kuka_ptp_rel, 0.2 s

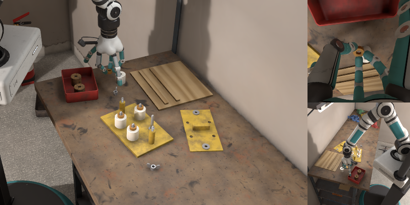R joints -45 33 120 0 27 -4, 375 317 79, 0 0 -100, 65 76 0, 20, tips 0 -17 146, 99 -32 140, 11 14 146, -11 16 147, -99 -32 140. Torso joints 749. Base. Camera 583 -946 948, -2 78 -62, 100 7 7

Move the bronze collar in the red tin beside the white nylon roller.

PTP_REL {A1 0.40, A2 2.88, A3 -5.71, A4 0.08, A5 3.12, A6 0.28}
GRIP(5.0)
